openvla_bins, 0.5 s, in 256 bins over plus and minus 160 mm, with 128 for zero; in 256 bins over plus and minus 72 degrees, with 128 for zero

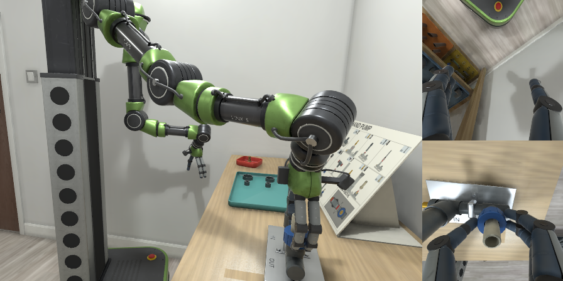R 167 181 474, -3 99 17, -8 17 -98, 45, tips 0 -33 145, 12 28 146, -12 29 146. L -86 171 1350, -3 98 18, -59 -16 79, 126, tips 0 75 145, 12 -74 147, -12 -74 147. Camera 1103, 3 -98 -18

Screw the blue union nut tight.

128 129 128 125 207 142 47 128 147 122 128 112 124 128 112 124 128 128 128 128 128 128 255 128 128 128 128 128 128 128 128 128
